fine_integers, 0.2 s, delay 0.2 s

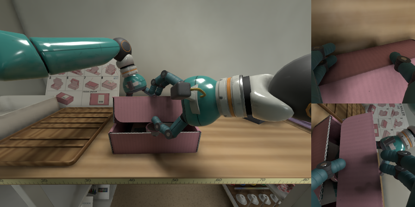R 442 5 139, 60 73 -34, 49 0 87, 53, tips 0 -36 134, 12 34 134, -12 34 134. L 582 45 56, -3 -31 -95, -11 -94 31, 90, tips 0 54 146, 12 -53 146, -12 -53 147. Base. Head 0 22. Camera 200 0 242, 93 0 -37, 0 -100 0
44224,466,13942,12457,20928,16986,5250,0,-3581,13352,1152,3383,13415,-1151,3377,13398,58239,4450,5598,28213,-1564,-222,8970,0,5386,14597,1152,-5278,14616,-1152,-5310,14698,0,0,0,-3,3835

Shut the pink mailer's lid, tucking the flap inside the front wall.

44534,755,12490,12119,20759,17079,4686,0,-3261,12931,1152,3083,13015,-1152,3313,13185,58193,4443,5516,28213,-1626,-228,9033,0,5466,14562,1151,-5314,14598,-1151,-5300,14707,17,15,-1,1,3836
